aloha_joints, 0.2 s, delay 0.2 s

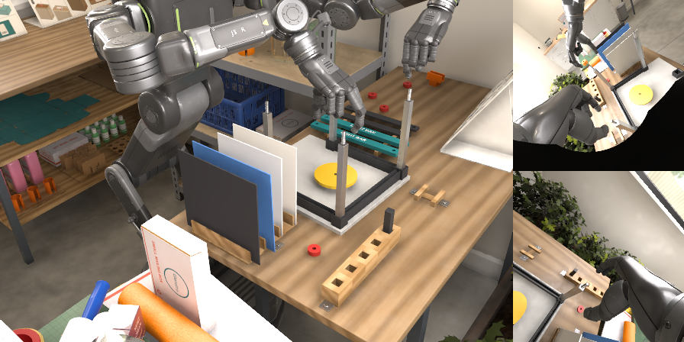R joints 98 31 -87 94 63 -78 65, 567 -96 1095, 2 1 -100, 100 1 2, 77, tips 15 1 124, 24 92 125, 6 96 125, -10 40 66, -22 39 60. L joints 83 13 -22 37 67 -110 -72, 599 177 1113, -1 -1 -100, 3 100 -1, 18, tips 15 -24 124, 15 -70 126, 6 -44 75, -10 -41 66, -21 -40 59. Torso joints 334. Base. Camera 1095 -928 1629, -56 61 -56, 76 65 -5
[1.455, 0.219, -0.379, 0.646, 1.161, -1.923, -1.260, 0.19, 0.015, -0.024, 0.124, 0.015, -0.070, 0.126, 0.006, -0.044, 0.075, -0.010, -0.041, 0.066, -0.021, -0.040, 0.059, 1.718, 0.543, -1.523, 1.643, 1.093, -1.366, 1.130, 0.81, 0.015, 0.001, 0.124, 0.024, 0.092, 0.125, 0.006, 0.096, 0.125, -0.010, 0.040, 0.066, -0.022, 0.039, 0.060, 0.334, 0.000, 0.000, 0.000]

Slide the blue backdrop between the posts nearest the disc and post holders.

[1.441, 0.219, -0.381, 0.646, 1.160, -1.915, -1.267, 0.19, 0.015, -0.024, 0.124, 0.015, -0.070, 0.126, 0.006, -0.043, 0.074, -0.010, -0.041, 0.066, -0.021, -0.040, 0.059, 1.666, 0.740, -1.487, 1.802, 1.175, -1.193, 0.831, 0.42, 0.015, 0.021, 0.124, 0.024, 0.072, 0.125, 0.006, 0.077, 0.125, -0.010, 0.040, 0.066, -0.021, 0.039, 0.060, 0.340, 0.000, 0.000, 0.000]
